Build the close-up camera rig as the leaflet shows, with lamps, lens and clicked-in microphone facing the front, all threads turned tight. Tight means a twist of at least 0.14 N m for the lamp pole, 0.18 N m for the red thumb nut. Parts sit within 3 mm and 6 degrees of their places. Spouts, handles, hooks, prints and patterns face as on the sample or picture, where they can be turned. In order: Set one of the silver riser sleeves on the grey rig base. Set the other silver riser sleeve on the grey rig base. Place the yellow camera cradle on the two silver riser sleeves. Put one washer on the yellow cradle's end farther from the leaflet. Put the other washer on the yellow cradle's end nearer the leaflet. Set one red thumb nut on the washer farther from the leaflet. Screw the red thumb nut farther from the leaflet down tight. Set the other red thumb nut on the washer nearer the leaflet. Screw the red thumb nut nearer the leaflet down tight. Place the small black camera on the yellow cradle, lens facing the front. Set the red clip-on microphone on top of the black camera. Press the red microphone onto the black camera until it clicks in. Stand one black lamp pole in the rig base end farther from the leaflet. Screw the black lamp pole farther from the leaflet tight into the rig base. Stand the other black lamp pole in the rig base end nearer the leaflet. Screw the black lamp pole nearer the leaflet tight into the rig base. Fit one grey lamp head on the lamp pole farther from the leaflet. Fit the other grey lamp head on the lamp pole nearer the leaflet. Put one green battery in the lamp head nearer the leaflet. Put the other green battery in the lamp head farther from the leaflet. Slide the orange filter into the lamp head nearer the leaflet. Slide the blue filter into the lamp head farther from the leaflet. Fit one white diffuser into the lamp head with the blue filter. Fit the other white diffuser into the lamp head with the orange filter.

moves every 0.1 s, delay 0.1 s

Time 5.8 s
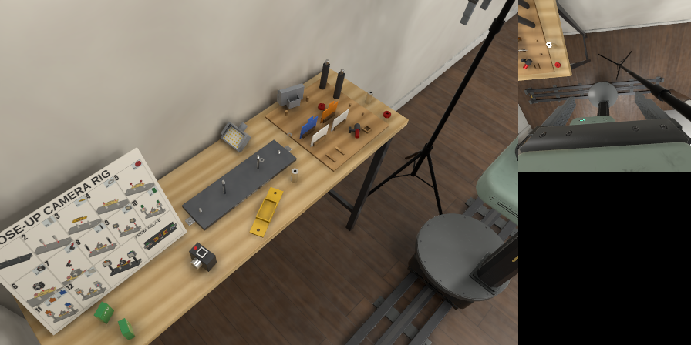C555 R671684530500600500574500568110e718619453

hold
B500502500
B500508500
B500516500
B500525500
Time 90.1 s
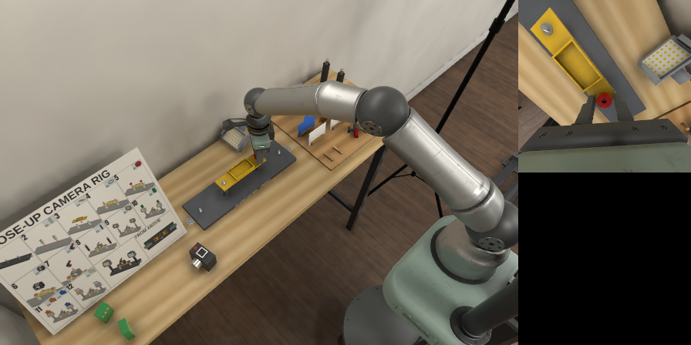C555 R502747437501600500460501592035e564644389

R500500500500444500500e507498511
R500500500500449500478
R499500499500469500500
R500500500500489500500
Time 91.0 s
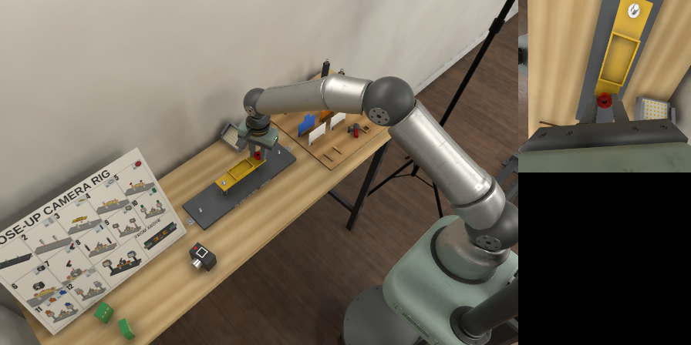C555 R502747437501600500412501548025e566644392

R500500500500555500500
R500500500500556500500
R500500500500556500500e490503484
R500500500500556500500
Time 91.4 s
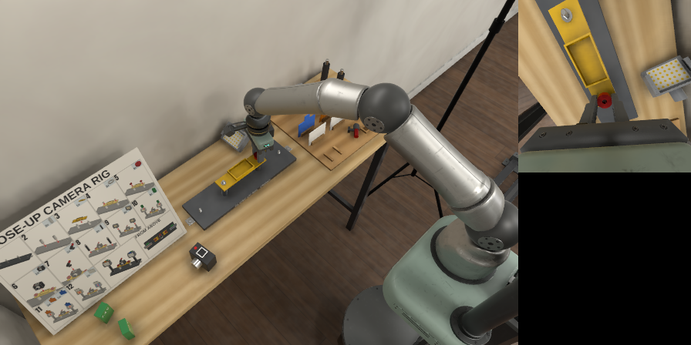C555 R502747437500600499478501597025e563645386

R500500500500555500500
R500500500500555500500
R500500500500556499500
R500500500500556499500
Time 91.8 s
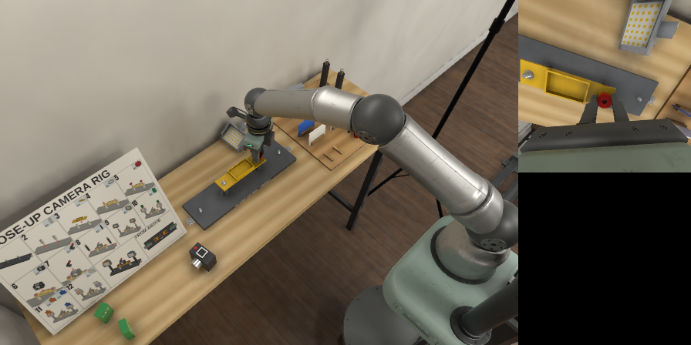C555 R502747436500600499559501581025e559647381

R500500500500555500500e490507485
R500500500500555500500
R500500500501556500500
R500500500501556500500
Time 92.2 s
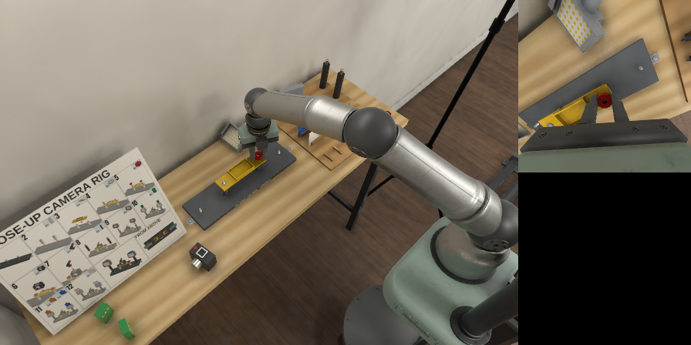C555 R502747436499600499600501509025e555649374

R500500500500556500500
R500500501500556500500e491511487
R500500501500555500500
R500500501500555499500
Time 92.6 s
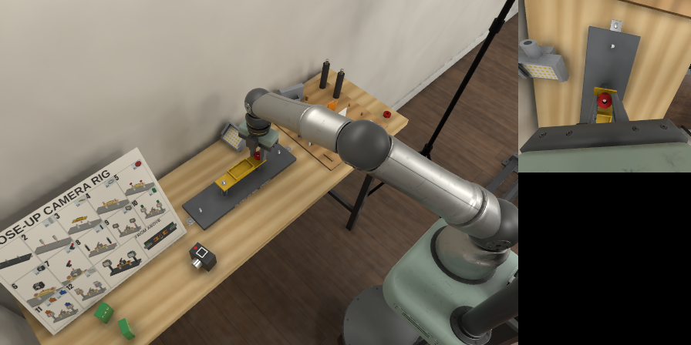C555 R502747436499600500572501430025e551654369

R500500501500556499500
R500500501500554500500
R500500500500488500500
hold
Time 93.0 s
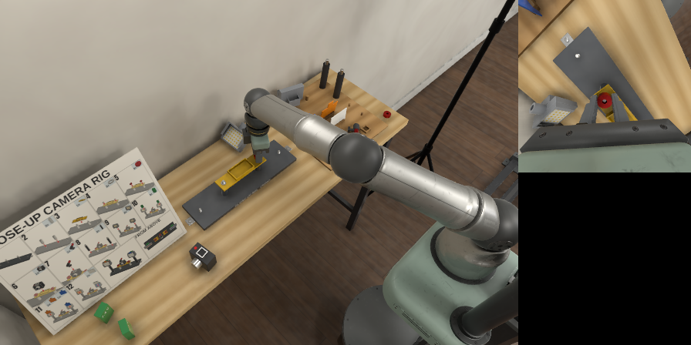C555 R501747437500600500512500401026e550656368

hold
hold
hold
R500500500500507500500
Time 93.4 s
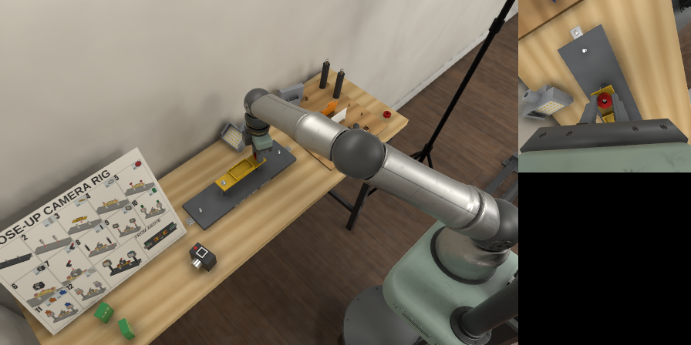C555 R501747437500600500536500407025e551655368

R500500500500513500500
R500500500500511500500e497504496
hold
hold
